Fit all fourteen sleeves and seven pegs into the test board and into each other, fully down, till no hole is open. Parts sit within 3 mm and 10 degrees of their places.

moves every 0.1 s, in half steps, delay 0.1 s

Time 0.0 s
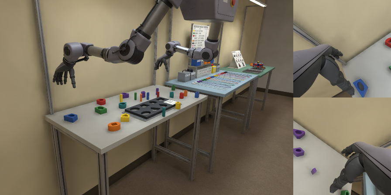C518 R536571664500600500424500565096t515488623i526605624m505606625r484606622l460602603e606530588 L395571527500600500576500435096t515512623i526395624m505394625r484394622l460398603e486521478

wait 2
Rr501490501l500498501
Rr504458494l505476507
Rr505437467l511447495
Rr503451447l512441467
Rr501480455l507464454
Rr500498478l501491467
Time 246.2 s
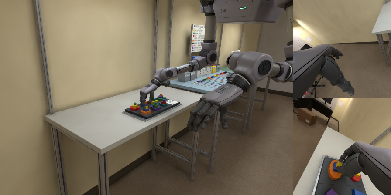C518 R505605539492599487415486449004t515537624i522563626m505550624r488543556l472541550e602534578 L551567392490599492596511524096t515512623i526395624m505394625r484394622l460398603e649529441

Rt500498500i500501500m500503500
R500498500t500494500i500505499m500510500r500499502l500499502
R500488500t500490501i501509500m500517501r500499505l500499504
R500474500t500488501i501510500m500517502r500497506l500499504
R500452500t500488500i501509500m500514501r500498506l500499505
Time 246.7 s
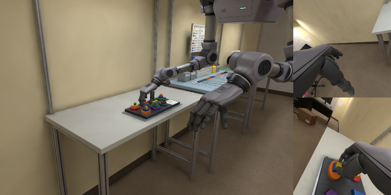C518 R505604539492599487415486449023t515529624i523570625m505564625r488542559l472540553e602534578 L551567392490599492596511524096t515512623i526395624m505394625r484394622l460398603e649529441

R500436500t500489500i501509500m500511500r500499505l500499504
R500428500t500489500i501510500m500510500l500499504
R500430500t500489500i501510500m500511500
R500448500t500489500i501510500m500511500r500500501
R500464500t500489500i501510500m500511500
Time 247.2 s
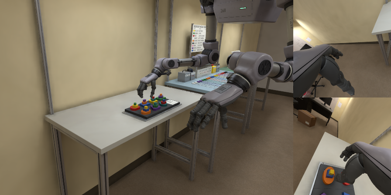C518 R505588539491599487415486450057t515512624i524586625m505582625r489540565l473538559e606533580 L551567392490599492596511524096t515512623i526395624m505394625r484394622l460398603e649529441

R500482500t500489500i501511500m500511500
Rt500488500m500511500
Rt500489500i501510499m500511500
Rt500489499i501508499m500510500
Rm500508500
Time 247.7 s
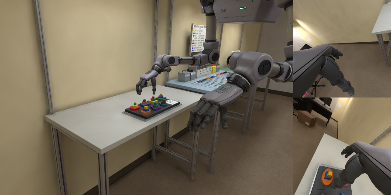C518 R505585539492599487415486449094t515493624i526603625m505600625r489540566l473538559e606533581 L551567392490599492596511524096t515512623i526395624m505394625r484394622l460398603e649529441

hold
hold
hold
hold
hold
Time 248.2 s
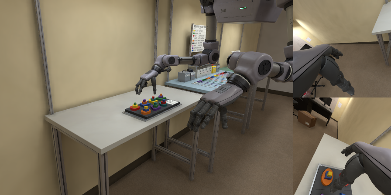C518 R505585539492599487415486449096t515488623i526605624m505606625r489540566l473538559e606533581 L551567392490599492596511524096t515512623i526395624m505394625r484394622l460398603e649529441

hold
hold
hold
hold
hold
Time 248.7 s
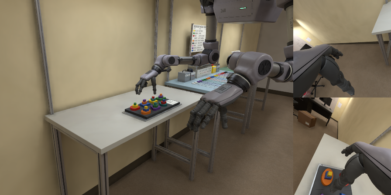C518 R505585539492599487415486449096t515488623i526605624m505606625r489540566l473538559e606533581 L551567392490599492596511524096t515512623i526395624m505394625r484394622l460398603e649529441

done
